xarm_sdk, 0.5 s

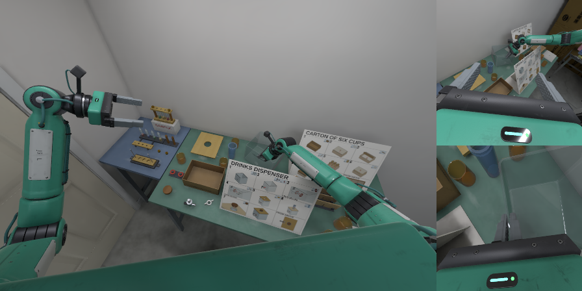R 665 -328 133, 38 32 -87, 64 -77 0, 5. L 582 189 569, 18 -90 -40, -98 -21 4, 110. Base. Camera 133 -11 898, 64 -8 -76, -13 -99 0
right.set_servo_cartesian([664.5, -327.6, 133.2, 180.0, -29.7, 40.0])
right.set_gripper_position(38)
left.set_servo_cartesian([581.8, 189.3, 569.2, 174.8, -66.3, -73.1])
left.set_gripper_position(850)
base.move(0.0, 0.0, 0.0)

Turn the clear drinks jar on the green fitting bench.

right.set_servo_cartesian([674.8, -323.1, 134.1, 179.6, -30.0, 28.0])
right.set_gripper_position(0)
left.set_servo_cartesian([581.6, 189.5, 569.2, 174.9, -66.4, -73.2])
